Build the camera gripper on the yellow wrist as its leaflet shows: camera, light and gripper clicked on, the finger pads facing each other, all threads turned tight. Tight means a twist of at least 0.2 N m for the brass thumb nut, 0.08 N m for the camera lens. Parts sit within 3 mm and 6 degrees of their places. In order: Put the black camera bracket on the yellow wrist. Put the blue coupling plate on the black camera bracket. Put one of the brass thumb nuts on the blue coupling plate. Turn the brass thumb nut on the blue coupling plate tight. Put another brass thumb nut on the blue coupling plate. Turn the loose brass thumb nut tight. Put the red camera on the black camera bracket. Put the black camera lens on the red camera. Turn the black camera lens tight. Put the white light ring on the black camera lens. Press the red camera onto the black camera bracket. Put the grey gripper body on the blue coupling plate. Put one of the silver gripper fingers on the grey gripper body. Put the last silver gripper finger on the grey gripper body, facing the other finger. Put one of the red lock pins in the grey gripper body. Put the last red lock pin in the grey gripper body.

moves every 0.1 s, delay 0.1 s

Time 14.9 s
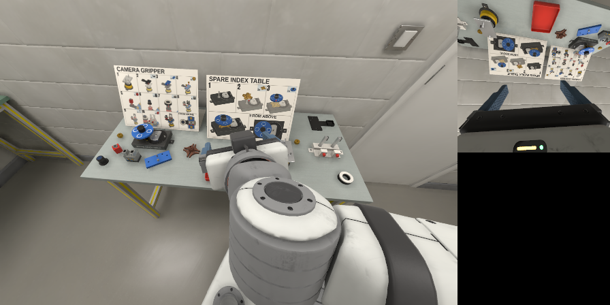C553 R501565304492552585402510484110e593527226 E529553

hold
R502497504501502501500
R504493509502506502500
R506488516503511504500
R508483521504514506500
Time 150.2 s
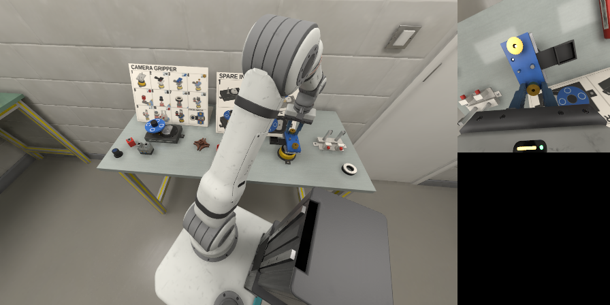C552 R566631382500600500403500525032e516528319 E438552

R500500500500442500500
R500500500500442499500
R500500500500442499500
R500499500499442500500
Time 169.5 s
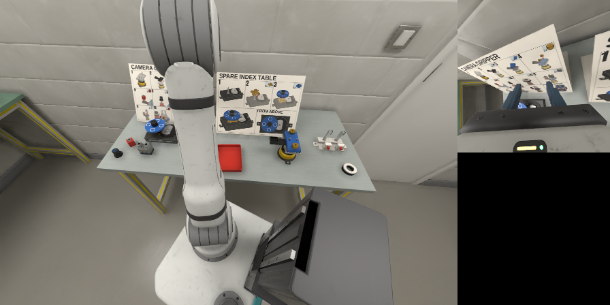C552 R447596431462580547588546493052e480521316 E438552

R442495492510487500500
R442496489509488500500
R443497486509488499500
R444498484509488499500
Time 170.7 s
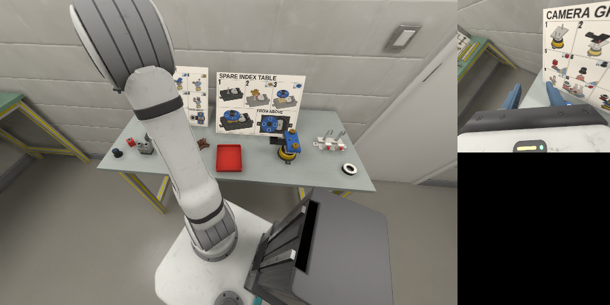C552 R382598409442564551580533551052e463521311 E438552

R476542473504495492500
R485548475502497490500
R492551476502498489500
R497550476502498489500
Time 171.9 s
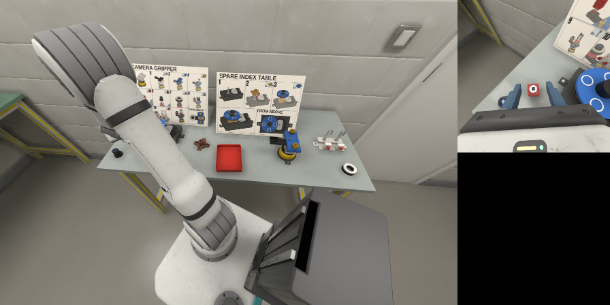C552 R370640384458574552578500563052e443529314 E438552

hold
R499507501
R498514501
R497518501
R497517500
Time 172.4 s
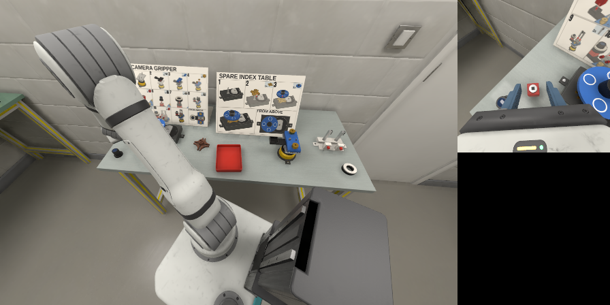C552 R370643384458574552578500563052e442530315 E438552

R497516501
R496515502
R497513503
R497511503
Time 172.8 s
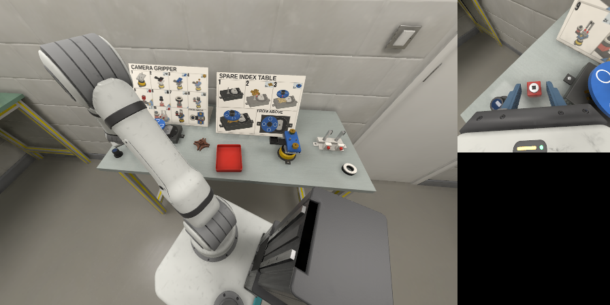C552 R368650384458574552578500562052e438534318 E438552

R499507502
hold
hold
hold
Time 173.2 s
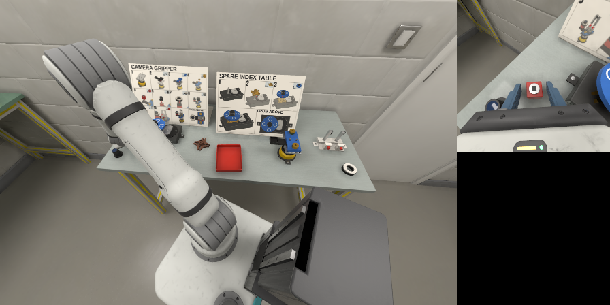C552 R368653385458574552578500562052e436536320 E438552

R500500500500500500460
R500500500500500500460
R500500500500500500460
R500499500500500500460
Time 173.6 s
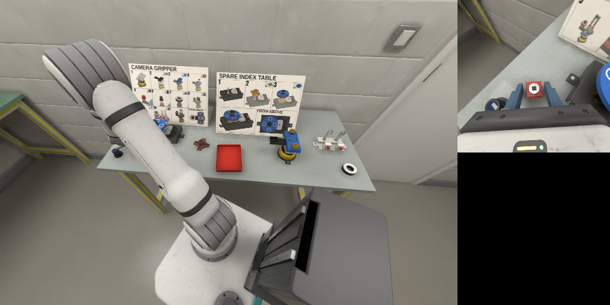C552 R368653385458574552578500562044e436536320 E438552

R500499500500500500465
hold
hold
R500500500
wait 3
R501489501
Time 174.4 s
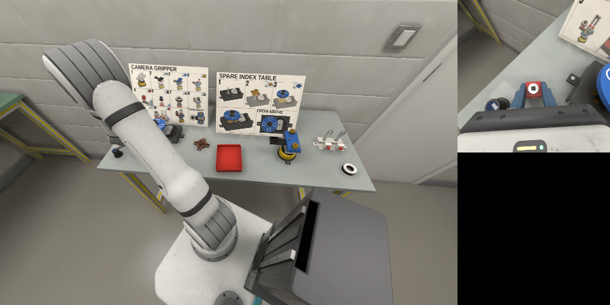C552 R367653385458574552578500562029e436536320 E438552

R502478504500501501500
R506470510500501502500
R509467517501501503500
R514462525502501505500
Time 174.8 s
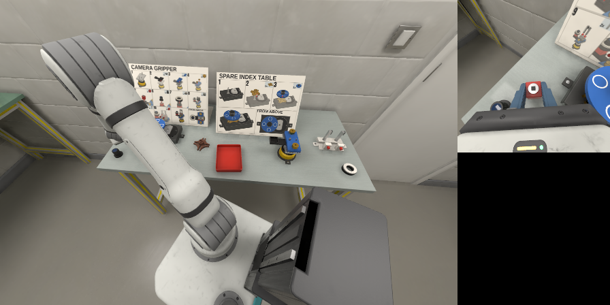C552 R368648386458574553579501562029e440533318 E438552

R519457529502502505500
R524456529502503505500
R526456528503503504500
R530457526503503503500
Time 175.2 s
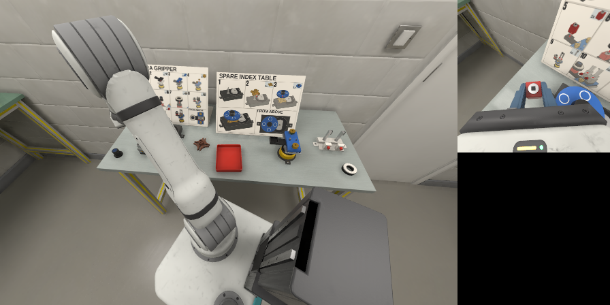C552 R375629398454570555580505560029e450527316 E438552

R533458525503503502500
R538462524503504501500
R542466524503505501500
R546472524504507500500
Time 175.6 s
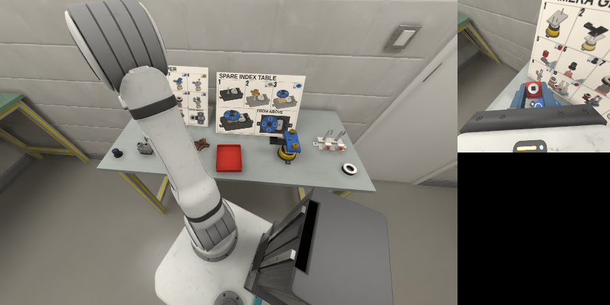C552 R389612409454566560582505557029e461522312 E438552

R549477523504508498500
R552481522504508497500
R555484520504509497500
R556487518504509497500
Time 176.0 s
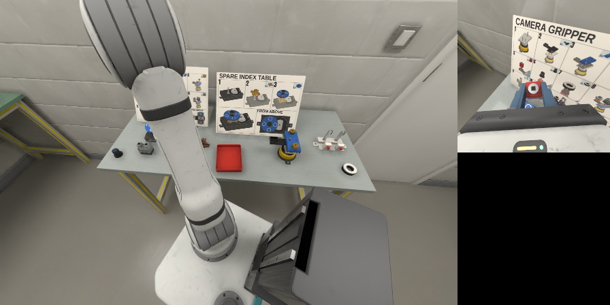C552 R408601419461562568587501549029e469519308 E438552

R557489517504509497500
R559491515504509497500
R560493513504509497500
R561494511503509496500
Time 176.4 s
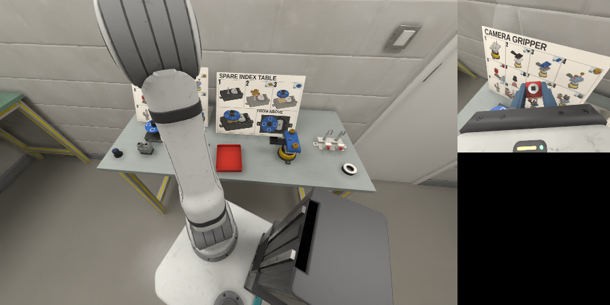C552 R431596426472560575593496538029e475518305 E438552

R561496509503509496500
R562497506504509497500
R561498503504508497500
R556500500502507497500
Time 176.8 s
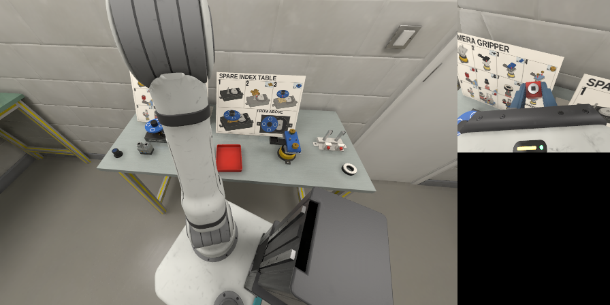C552 R452594430483557580596490527029e480517303 E438552

R550502498502505498500
R549502496502505499500
R553502493501505499500
R557504490500505499500
